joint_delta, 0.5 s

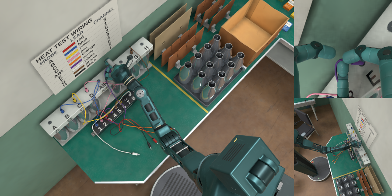R joints 26 33 75 73 -15 111, 741 -255 268, 88 -18 -45, -44 9 -90, 10, tips 0 -22 137, 8 4 134, -8 5 135. Torso joints 649. Base. Camera 204 224 1505, 21 -33 -92, -84 -54 1

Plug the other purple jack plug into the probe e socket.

R505470568375480631522t500501500i512507503m484509502 B500500500
